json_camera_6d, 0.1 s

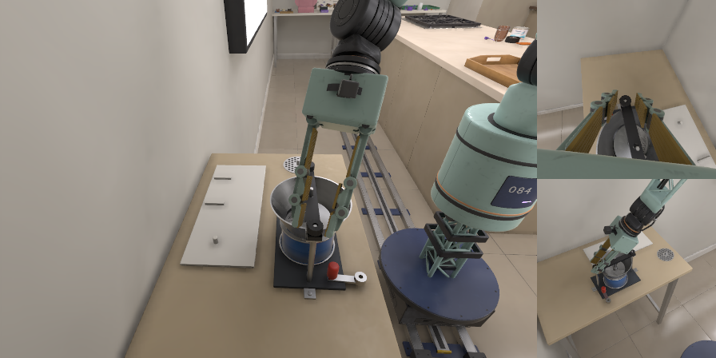R 82 66 469, -23 97 5, -92 -23 32, 45. Camera 527, -2 -80 -60
{"arm": {"position": [0.082, 0.066, 0.469], "rotation": [-0.327, -0.027, -0.945, -0.917, -0.234, 0.324], "gripper": 0.045}}

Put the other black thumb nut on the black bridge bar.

{"arm": {"position": [0.083, 0.066, 0.468], "rotation": [-0.325, -0.025, -0.945, -0.917, -0.236, 0.322], "gripper": 0.049}}
